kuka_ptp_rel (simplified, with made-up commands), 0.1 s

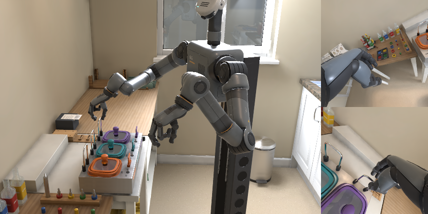R joints 22 54 -40 116 21 -79 70, 571 -243 1065, -1 -1 -100, 95 -30 0, 22, tips 17 27 123, 25 66 125, 6 66 125, -13 40 67. L joints 6 37 29 130 46 -106 7, 455 436 1239, 0 -1 -100, -100 -1 0, 36, tips 17 -20 124, 26 -73 124, 6 -73 124, -13 -40 67. Torso joints 844. Base. Camera 819 1409 1767, -32 -88 -36, -94 34 1

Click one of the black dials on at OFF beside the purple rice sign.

R: PTP_REL {A1 -1.78, A2 2.46, A3 1.61, A4 2.35, A5 1.92, A6 2.00, A7 -2.59}
R: GRIP(17.7)
R: SET_thumb({thumb_x 0.0, thumb_y -3.9, thumb_z 1.0})
R: SET_index({index_x 0.0, index_y 2.7, index_z 1.0})
R: SET_middle({middle_x 0.0, middle_y 1.9, middle_z 1.0})
R: SET_ring({ring_x 0.0, ring_y -1.0, ring_z 2.0})
L: GRIP(36.5)
